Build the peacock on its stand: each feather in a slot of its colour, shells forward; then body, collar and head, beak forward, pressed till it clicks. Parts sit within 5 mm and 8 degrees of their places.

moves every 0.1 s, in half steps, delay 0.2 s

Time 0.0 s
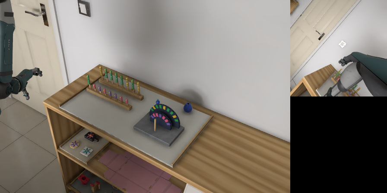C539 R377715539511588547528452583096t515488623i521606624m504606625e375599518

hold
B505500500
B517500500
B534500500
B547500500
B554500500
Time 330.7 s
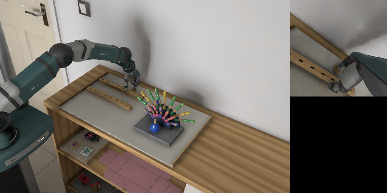C539 R482762597480596480568529568029t515515625i516575625m506544574e418670527

R505502509
R501496504i500506500
R501490502t500502500i499504500
R503482503506506498500
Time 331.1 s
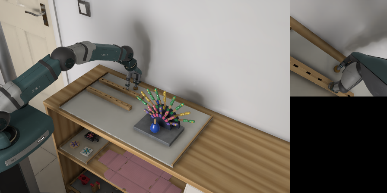C539 R484761599480596480568529568030t515515625i516577626m506544574e419675528

R506478505511514496500t500503500i500496500
R508484504519520494500t500507499i501492499
R510496505523522493500t500503500i500495500
R510500505525524492500t500506499i500493499
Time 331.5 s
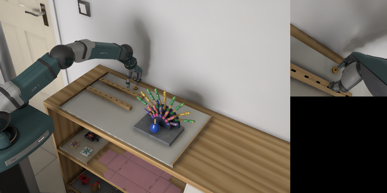C539 R485758600480597486572524565028t515518625i515578626m506544574e418672527

R510502505525524492500t501513498i501487498m500500497
R510502505525524494500t500502500i500496499m500500501
R510502505525522494500t500507499i501492499m500500498
R508502504522518495500t499495501i499505501m500500502
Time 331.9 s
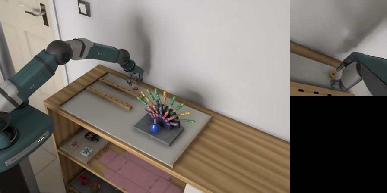C539 R487758602485599506583509554013t516527623i516567624m506544573e417666525

R507502502518512497500
R504502501510508497500
hold
R500500500500500500500
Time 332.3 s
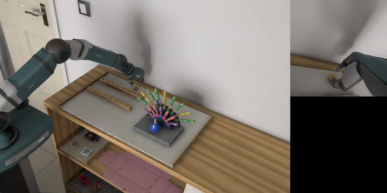C539 R489759604490597521589500545017t515525624i515570625m506543574e416663524

hold
Rt500499500
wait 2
R500510500
R500522500
R500530500
R500530500
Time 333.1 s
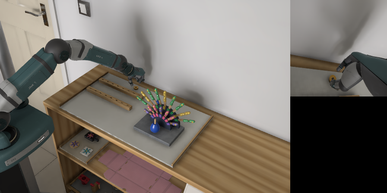C539 R489759604490597522590499544019t515523624i515571625m506544574e416663524

R499526498
R499518498
hold
Rt500504500i500496500
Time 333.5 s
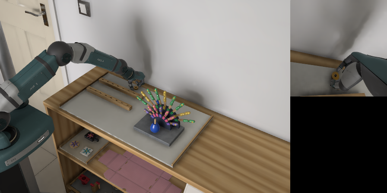C539 R489765604490597522590500545019t515523624i515571625m506544574e417667525

R500508500
Ri500495500
Rt500504500i500495500
Rt500504500i500495500
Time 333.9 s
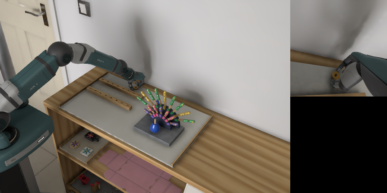C539 R489765604490597522590500544017t515524624i515568625m506544574e418667525

Rt500505500i500495500
Rt501500500i500495500
Rt500502500i500498500
Rt500504499i500498499m500500498
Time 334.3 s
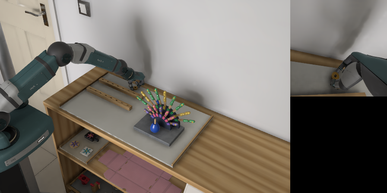C539 R489765604489597522590500544014t515524625i515563626m506544574e417667525

R500504500t500506499i500498499m500500497
R500500500
R502494499m500500498
R502486499
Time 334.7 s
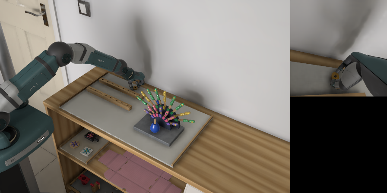C539 R489765604489597522590500544013t515524624i515562625m506544573e417667525

R500476500i501497499m500500499
R500470500
R500470500
R499474498
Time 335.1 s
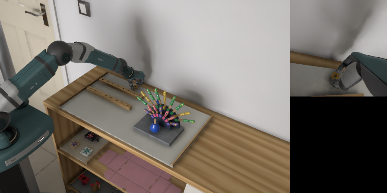C539 R489763604490597522590500544012t515526624i515562625m507544571e417666525

hold
R500494500
hold
hold
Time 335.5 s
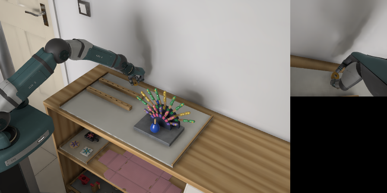C539 R489758604490597522590499544012t515526624i516562625m507544571e416663524

hold
R493480490
R487456477500502500500
R482426464
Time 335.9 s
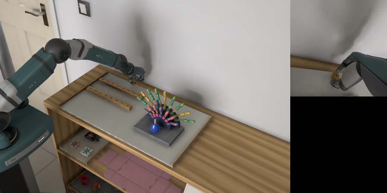C539 R489758604490597522590500544012t515526624i516562625m507544571e416663524

R477412455500502500500t502504500
R476406451500504500500
R476408449
R482416436498506501500
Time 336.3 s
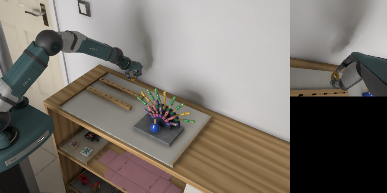C539 R485743596491597522590499543012t515526625i516562625m507544571e411651518

R491428423499508503500
R503448409501512502500
R513468400500516500500
R521486393500518500500
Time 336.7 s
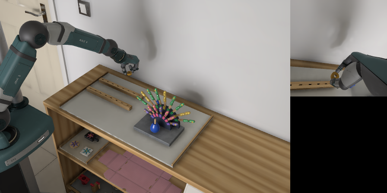C539 R482727583492597523592499538012t516526625i516562625m507544571e403637507

R525496392498518501500
R527500391498520501500
R527500393500520500500
R529500390500520500500
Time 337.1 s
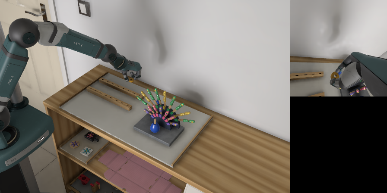C539 R486724561494597524596499527012t516526625i516562625m507544571e399630497

R528500389500520500500
R529500390500522500500
R529502390500522500500
R537510396498520501500
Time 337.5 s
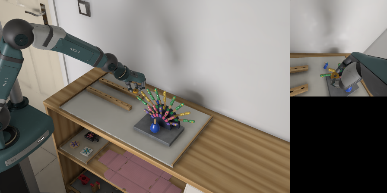C539 R492724539498597525599499512012t516526625i516562625m507544571e398627489

R549520407498520501500
R565540434500516500500
R577554459499512498500
R569564479
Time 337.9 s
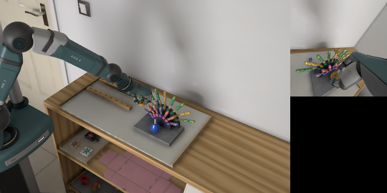C539 R500727520501597525600499497012t516526625i516562625m507544571e400626483

R551560488500504500500
R525544494
R510528497
R502514499
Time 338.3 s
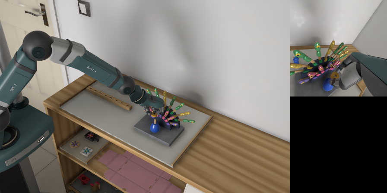C539 R512739517502597525600499493012t516526625i516562625m507544571e413635484

hold
hold
hold
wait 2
Rt500504499i500497500
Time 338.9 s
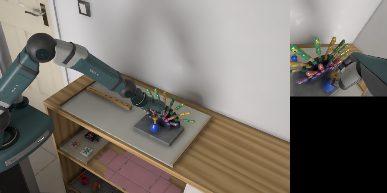C539 R513741516503597525600499493012t516526625i516562625m507544571e415637485

hold
hold
hold
R499502498
R497504499499498498500
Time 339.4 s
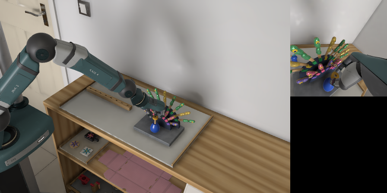C539 R513741516503597525600499493012t516526625i516563626m507544571e415637485

R497504499
R500504500
R500506500
R500508500
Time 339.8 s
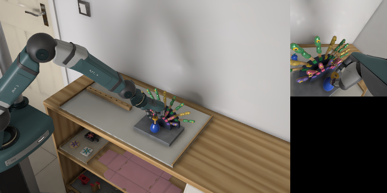C539 R513742516503597525600498494012t516526625i516563626m507544571e415637485

R499508498
R499506498
hold
hold
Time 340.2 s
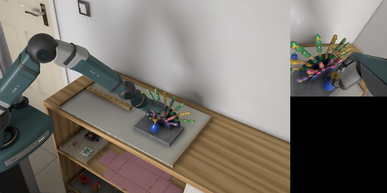C539 R513743516504597525600498494012t516526625i516563626m507544571e416638485

hold
R500500500
hold
hold
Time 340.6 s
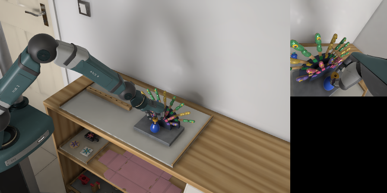C539 R513744516504597525600498493012t516526625i516563626m507544571e416638485

R500510500
R498520501
R500524500t499503500i500496499
R500520500
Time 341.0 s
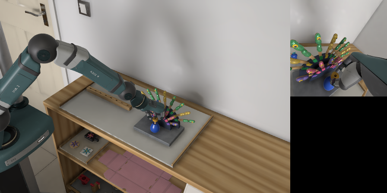C539 R513744516504597525600498493012t516526625i516563626m507544571e417638485

R500514500
R499510498t500502499i500497499
R500504500t500501500i500499500
Rt501499500i500501500
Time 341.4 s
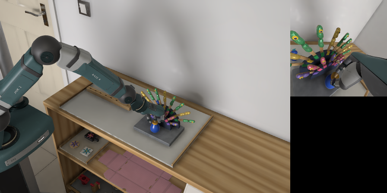C539 R513749516503597525600498494012t514526625i515563626m507544571e419640485

R500500500t501497500i500504500
Rt501495500i500506500
Rt500495500i500508500m500500502
Rt500499500i500505500
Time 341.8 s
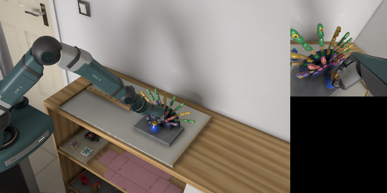C539 R513749516503597525600498494014t515525625i515564626m507544571e419640486

Rm500500502
Rt500502499m500500502
hold
hold
hold
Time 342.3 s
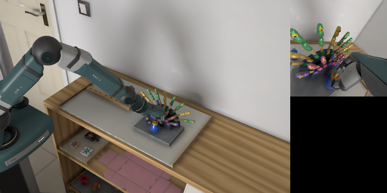C539 R513749516503597525600498494019t515523624i515571626m507544574e419640485

hold
R500486500
R497470499
R495450497
R489442497
R479448494
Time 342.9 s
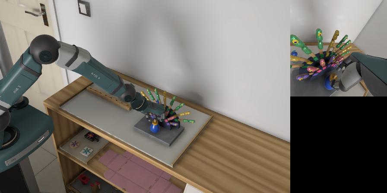C539 R512746516503597525600498493019t515523624i515571626m507544574e417639485

R472462492
R479480494
hold
hold
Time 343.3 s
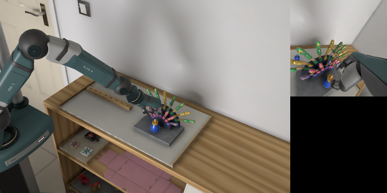C539 R508736515504597525600498493019t515523624i515571626m507544574e410633483

R500500500
hold
Rt500497501i500505500m499500504
Rt500486502i502516501m499505523
Rt500474501i505526500m497528544
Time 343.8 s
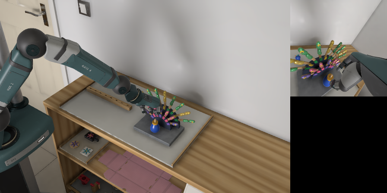C539 R508736515504597525600498493019t515523624i515571626m507544574e409632483

Rt500471499i505528498m498551546
Rt500477497i506518498m498554529
Rt500487497i505510498m503539509
Ri503505499m503520500
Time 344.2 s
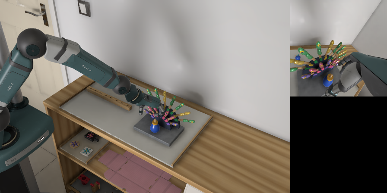C539 R508736515503597525600498493076t515496625i520599626m503577622e409632483

hold
hold
hold
hold
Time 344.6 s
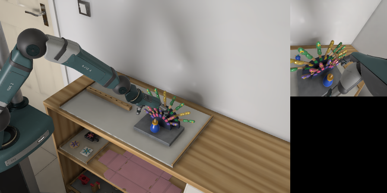C539 R508736515503597525600498493096t515488623i524606624m506606625e409632483

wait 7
R489500497498496501500t500503501i500497501m500497500
R478500496494492502500t500508501i500495501m500495500
R465498496490488501500m500495500
R458498494488486502500t500508501i500489500m500490500
R454498493488484502500t500507500i500494500m500495500
R452500494486482502500t500507500i500490500m500490500
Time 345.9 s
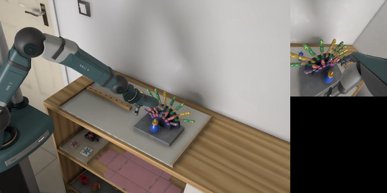C539 R504736514502598521600499498092t515494624i524602625m506602625e407631483

R452500494486482502500t500506500m500490500
R453500496486482502500t500511500i500489500m500490500
R453498496486480502500t500507500i500490500m500489500
R453498498486478502500t500511500i500490500m500491500
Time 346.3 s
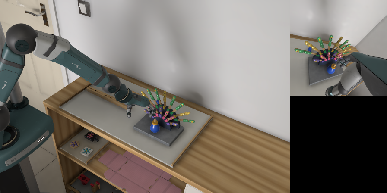C539 R494736513499599512599500511074t515502624i523591625m506591625e401627482

R454500502484474503500t500504500i500499500m500498500
R458500507482472503500t501515499i500494500m500494499
R466500513482468503500t500504500m500495500
R476500516482468503500t500503500m500495500
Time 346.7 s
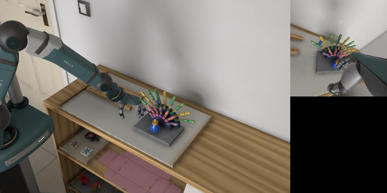C539 R484735512497600501597503526053t515512624i523581625m506581625e396624481

R483500520482468503500t499502501i500495500m500496501
R486500523482468503500t500503500i500498500m500499500
R491500524484468501500t501515498i500493499m500494499
R493502525484468501500t500504499i500498499m500497499
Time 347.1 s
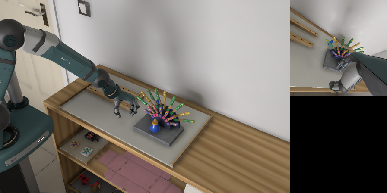C539 R479736514496599487588510546043t515518624i523576625m506576625e393623482

R494500527484466501500t501512498i500493499m500493499
R494500527484466503500t499494501i500502501m500501501
R494500527484466503500
R495502525484466501500
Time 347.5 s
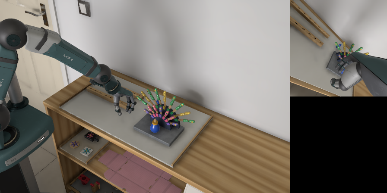C539 R477736518500597475575517564029t516527623i523571624m506571624e394624484

R495502525485466500500
R493500525485466500500t500498500
R493500525486466502500
R493500525486466502500
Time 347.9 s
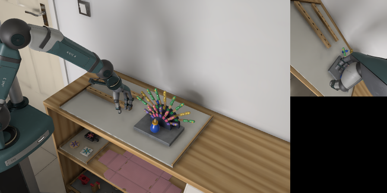C539 R477736523506593464557526578036t515522624i523573626m506573626e396625487

R493502525486466502500
R493500525488466502500
R493500523487466500500
R493502523488466502500
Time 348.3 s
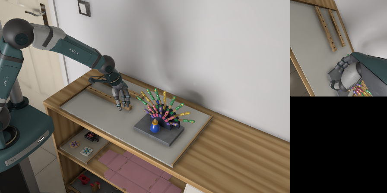C539 R476736528515589457536535586037t515521624i523573626m506573626e397627490

R493502523488464502500
R494500523488464502500
R493500523488464502500
R493500523488466502500
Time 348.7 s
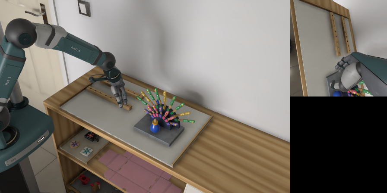C539 R475736532525585454514543589037t515521624i523573626m506573626e398628493

R492502521488466502500
R492500521488464502500
R494500521488464502500
R494502521490464501500
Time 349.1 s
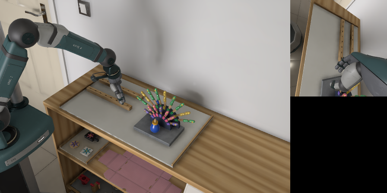C539 R474736537536582455491551586037t515521624i523573626m506573626e399629496

R494502523490466501500
R492500521490466503500
R494500521490464503500
R494500521490464503500
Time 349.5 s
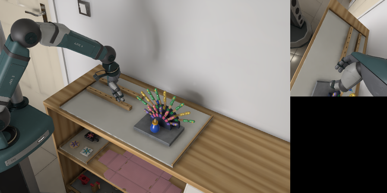C539 R473736541546579459470557576037t515521624i523573626m506573626e400631499

R496500520490464503500
R499500523490464503500
R501500525490464503500
R508502527490466503500
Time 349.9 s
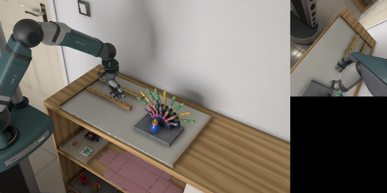C539 R472736546554577466451561562037t515521624i523573626m506573626e401632501

R516502531493466504500
R526504536493464504500
R539502544493464504500
R552504553493464504500
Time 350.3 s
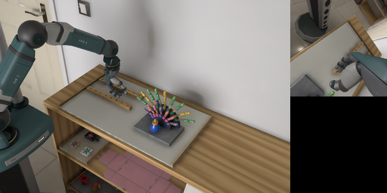C539 R474736552559577476436563544037t515521624i523573626m506573626e403636505

R565506561494462506500
R573506565494462506500
R565506555495468506500
R549504541497474503500
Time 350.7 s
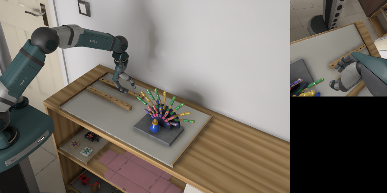C539 R484737563561578488425562521037t515521624i523573626m506573626e412647513

R528500523
hold
hold
R500498500500500500500
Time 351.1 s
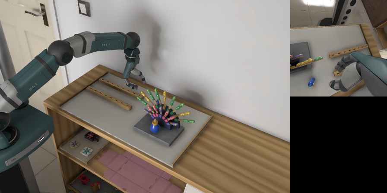C539 R495738572560580496420560505037t515521624i523573626m506573626e420664520

hold
hold
B501500500
B510500500
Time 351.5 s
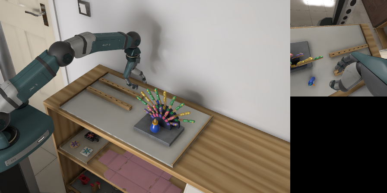C539 R495738573560580496420560505037t515521624i523573626m506573626e420664520

B524500500
B537500500
B541500499
R499500498 B533500499
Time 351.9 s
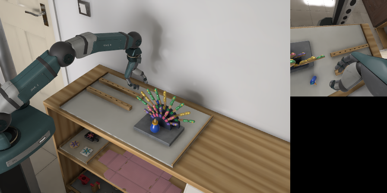C539 R498738571560580496420560505037t515521624i523573626m506573626e423664518

B517500500
hold
hold
hold
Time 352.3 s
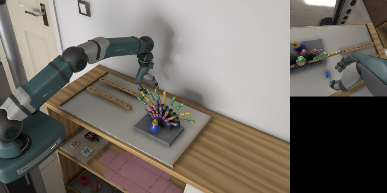C539 R510738562560580496420560505037t515521624i523573626m506573626e434664510

hold
hold
hold
R502518499
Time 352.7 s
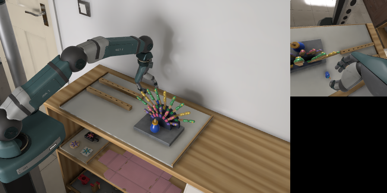C539 R509738563560580496420560505037t515521624i523573626m506573626e434664510

R506540500
R511562501
R515572502500498500500
R520564498
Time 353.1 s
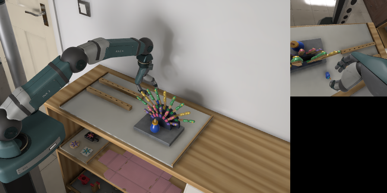C539 R509742563560580496420560505037t515521624i523573626m506573626e434666511

R523548499
R520532498
R515522500
R508510500
